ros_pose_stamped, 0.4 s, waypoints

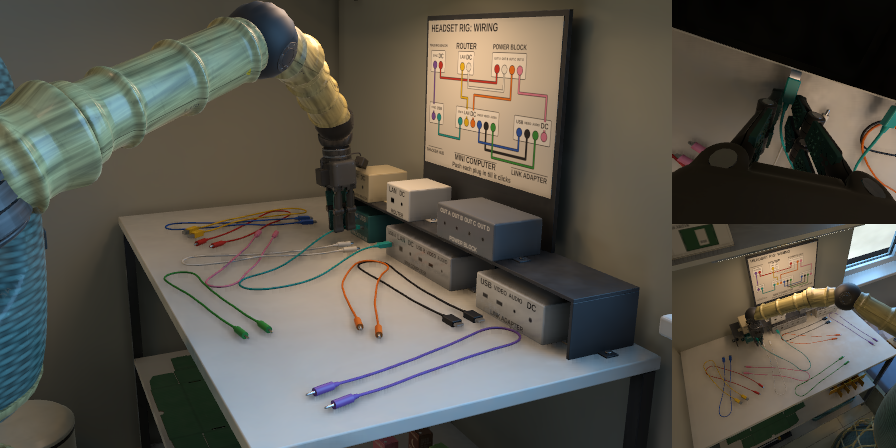R 897 236 51, 7 -2 -100, -20 -98 1, 15. Camera -18 -1038 464, 56 79 -26, 82 -58 -1
pose: {position: {x: 0.8971, y: 0.2361, z: 0.0507}, orientation: {x: 0.994, y: -0.102, z: 0.036, w: 0.006}}
gripper: {position: 0.0149}

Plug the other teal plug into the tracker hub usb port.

pose: {position: {x: 0.8990, y: 0.2354, z: 0.0473}, orientation: {x: 0.994, y: -0.100, z: 0.037, w: 0.006}}
gripper: {position: 0.0003}
